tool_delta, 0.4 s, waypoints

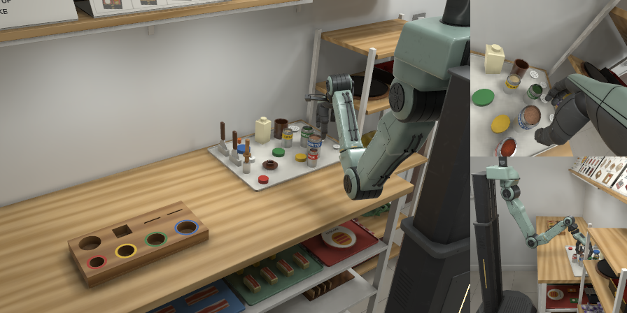R 341 809 1584, 0 100 1, 7 -1 100, 69, tips 20 12 149, 31 100 150, 8 100 150, -13 48 80. Base. Camera 928, 1 51 86, 100 -2 0

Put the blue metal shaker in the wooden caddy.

R510498501500500515499t500501500i500501500m500499500r500501500 B500500501
